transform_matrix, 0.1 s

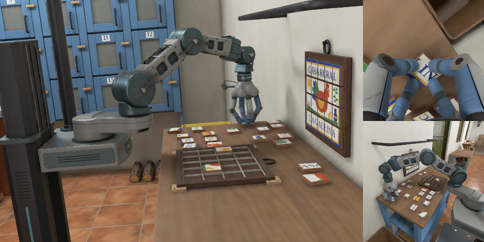R 633 237 849, 0 -1 -100, 99 12 0, 29, tips 0 -24 158, 24 0 157, 0 24 158, -24 0 158. Base. Camera 354 -1337 1224, 1 97 -22, 100 -3 -8
matrix: -0.118 0.993 -0.001 0.633 0.993 0.118 -0.006 0.237 -0.006 -0.001 -1.000 0.849; gripper: 0.029; thumb: 0.000 -0.024 0.158; index: 0.024 0.000 0.157; middle: 0.000 0.024 0.158; ring: -0.024 0.000 0.158
base: 0.000 0.000 0.000

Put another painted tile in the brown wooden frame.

matrix: -0.118 0.993 -0.001 0.632 0.993 0.118 -0.005 0.236 -0.005 -0.002 -1.000 0.858; gripper: 0.015; thumb: 0.000 -0.011 0.152; index: 0.006 0.000 0.149; middle: 0.000 0.003 0.148; ring: -0.005 0.000 0.148
